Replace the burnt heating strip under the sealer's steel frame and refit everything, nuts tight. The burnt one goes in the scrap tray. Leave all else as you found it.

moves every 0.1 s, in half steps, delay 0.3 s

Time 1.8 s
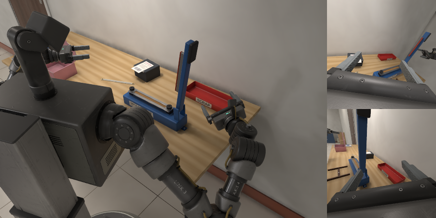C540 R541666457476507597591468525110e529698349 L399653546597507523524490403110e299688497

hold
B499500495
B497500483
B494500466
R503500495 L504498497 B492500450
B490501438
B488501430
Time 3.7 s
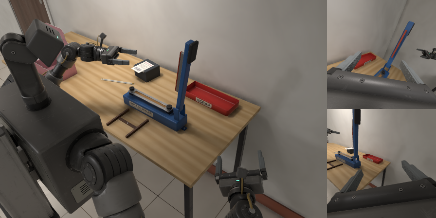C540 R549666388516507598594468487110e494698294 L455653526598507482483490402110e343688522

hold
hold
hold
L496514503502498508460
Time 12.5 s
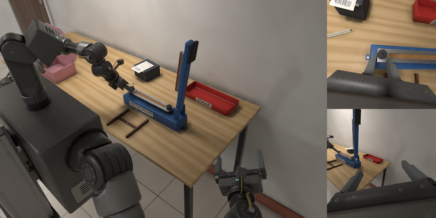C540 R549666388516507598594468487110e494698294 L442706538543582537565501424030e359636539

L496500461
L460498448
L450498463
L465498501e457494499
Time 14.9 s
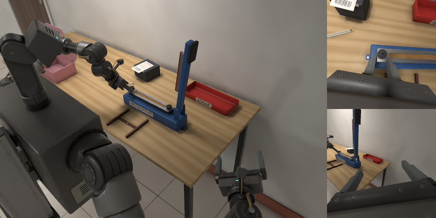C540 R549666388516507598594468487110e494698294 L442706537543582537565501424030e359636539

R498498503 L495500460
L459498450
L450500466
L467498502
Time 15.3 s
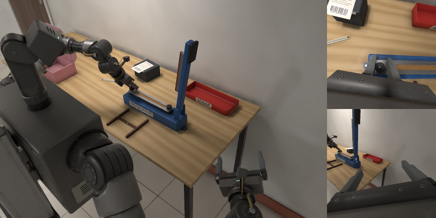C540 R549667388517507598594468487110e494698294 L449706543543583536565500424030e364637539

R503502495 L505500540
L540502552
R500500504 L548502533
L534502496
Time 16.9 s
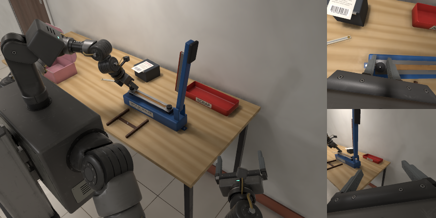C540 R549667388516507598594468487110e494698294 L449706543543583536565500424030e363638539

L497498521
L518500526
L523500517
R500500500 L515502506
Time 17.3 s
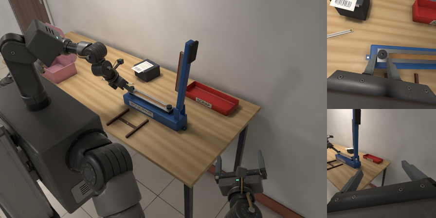C540 R549666388516507598594468487110e494698294 L442705538543582537565500424030e359637539

L506500497
hold
hold
hold
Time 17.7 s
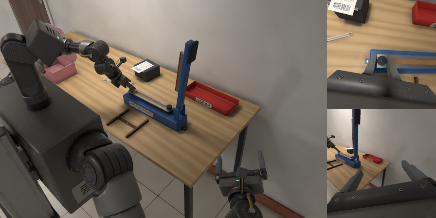C540 R549666388516507598594468487110e494698294 L445706541543583536565500424030e360638539

L500500500500500500470
hold
L500500500
hold
hold
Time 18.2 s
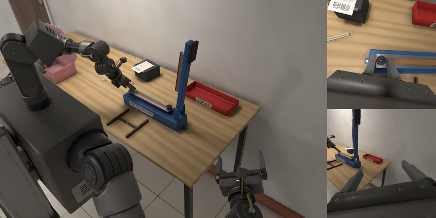C540 R549666388516507598594468487110e494698294 L446705540543583537565500424030e361638539

L500496500
L500492500
L500492500
hold
hold
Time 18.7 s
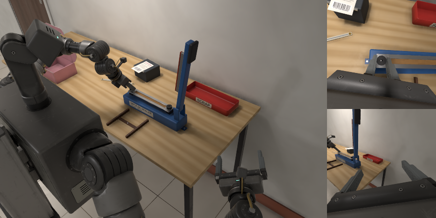C540 R549666388516507598594468487110e494698294 L446705540543583537565500424025e361638539

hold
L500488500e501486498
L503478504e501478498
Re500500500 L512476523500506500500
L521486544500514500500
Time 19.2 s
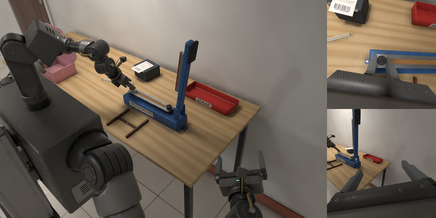C540 R549666388516507598594468487110e494698294 L446704540543583537565500424025e361637539

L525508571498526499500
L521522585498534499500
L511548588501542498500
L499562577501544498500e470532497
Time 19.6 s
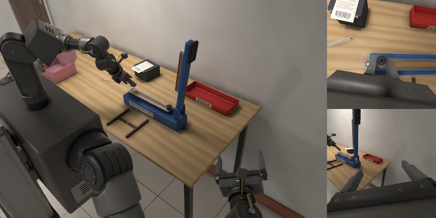C540 R549667388516507598594468487110e494698294 L448701544544583535562500421026e360635539

L483576559501544498500
L471582539501540498500
L464576512501532498500
L465560492501520498500
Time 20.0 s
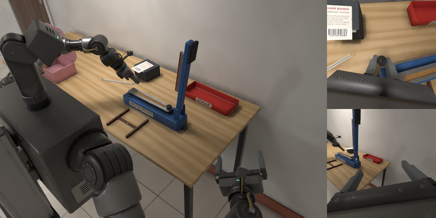C540 R549666388516507598594468487110e494698294 L451707558550583524544500410025e355641539

L476540489500510500500
L490528492
L499518497
L501514498
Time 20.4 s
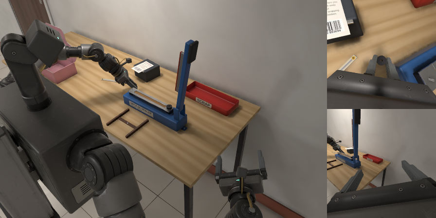C540 R549666388516507598594468487110e494698294 L446721564555583511521500402025e350647538

L500506500
hold
hold
hold
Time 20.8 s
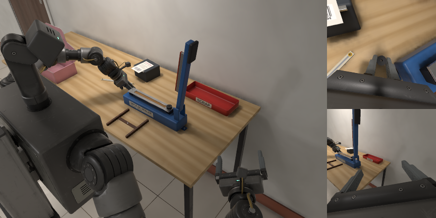C540 R549666388516507598594468487110e494698294 L444727563555583510518500402025e349649537

L500500500500500500515
hold
L500500500
hold
L500498500
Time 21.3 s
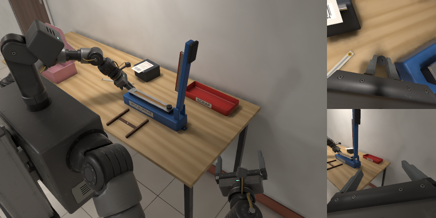C540 R549666388516507598594468487110e494698294 L444727563555583510518500402025e349649537

L500484500
L503468499500500500506
L519450499500504500500
L539440496500510500500
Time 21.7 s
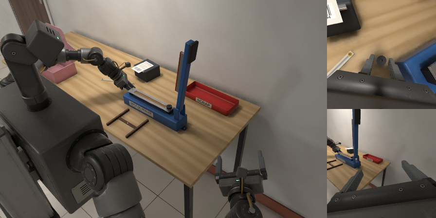C540 R549666388516507598594468487110e494698294 L444727563555583510518500402040e349649537

L569428479501518498500
L586426456501524498500
L593432431499530497500
L587446418499532497500e571470505
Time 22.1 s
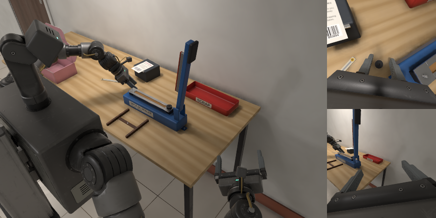C540 R549666388516507598594468487110e494698294 L448717562556583508514500401045e351646538

L584458407499534497500e569474499
L579466399499536497500
L575472393499536497500
L570474390499536497500
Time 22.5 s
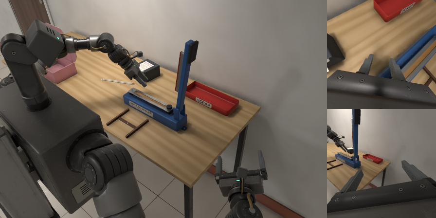C540 R549666388516507598594468487110e494698294 L465705549558582497495500400046e363640539

L566478385499536497500
L559480382499534497500
L553482383499530497500
L546484388499524497500
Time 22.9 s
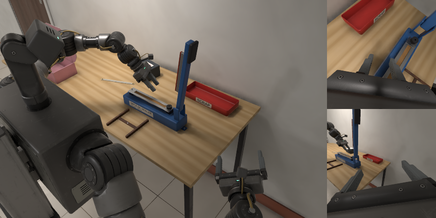C540 R549666388516507598594468487110e494698294 L479700529556581483471500404046e376637538

L533488408499518497500
L523490430499512497500
L511494463
L506498481498502499500
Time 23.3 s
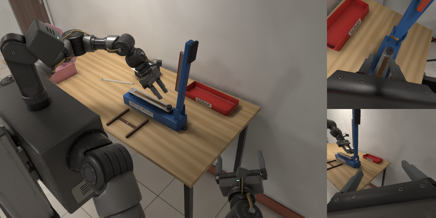C540 R549666388516507598594468487110e494698294 L488697509554580473456500410046e389636535

hold
L499500497
hold
hold
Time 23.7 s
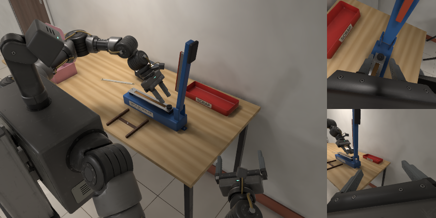C540 R549666388516507598594468487110e494698294 L491696500553579470451500413046e394636534

L506518497
L516536493
L520550488
L519546490
L513534493e513512493
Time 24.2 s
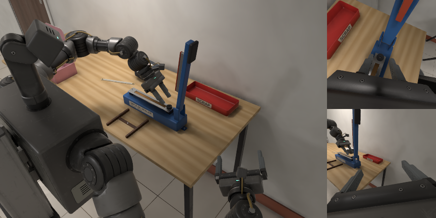C540 R549666388516507598594468487110e494698294 L491698499553579470451500413046e394636534

L506516497e511500497
L503504499e505500498
Le500502500
hold
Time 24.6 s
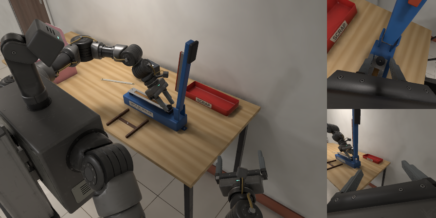C540 R549666388516507598594468487110e494698294 L495705497553579470451500413046e398641532

L498500499500500500460
L500498500500500500460
L499500502500500500460
L499500502500500500460
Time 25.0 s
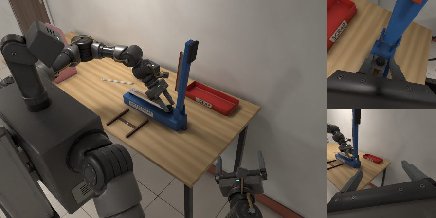C540 R549666388516507598594468487110e494698294 L495706497553579470451500413046e398641532

L498500499500500500471
hold
L497500496500498500500
L497500498500486500500
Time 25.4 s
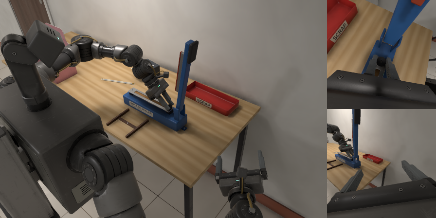C540 R549666388516507598594468487110e495698294 L495706497553579470451500413025e398641532

L498500499500470500500
L498500499500460500500
L498500499500458500500
L498500499500458500500
L498500499500456500500
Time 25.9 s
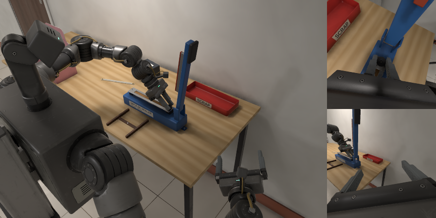C540 R549666388516507598594468487110e495698294 L495706497556579475459500409025e398642532

L498500499500458500500
L497500498500458500500
L497500498500458500500
L497500498499460502500
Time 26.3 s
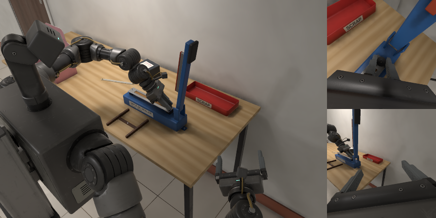C540 R549666388516507598594468487110e495698294 L495706498561579491485500401025e398643532

L497500496499474502500
hold
hold
hold
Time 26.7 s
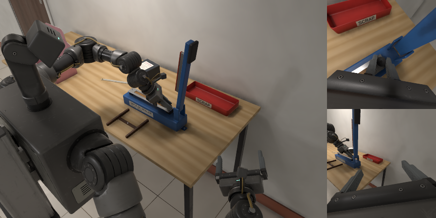C540 R549666388516507598594468487110e495698294 L495706498561579508513500401025e404642529

hold
L496506495500500500510
L496510495500500500505
L496510495499500502500
hold
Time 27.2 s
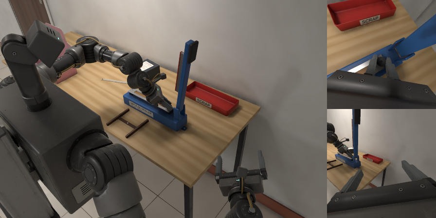C540 R549666388516507598594468487110e495698294 L495706499560579511518500402025e405641528

hold
hold
hold
hold
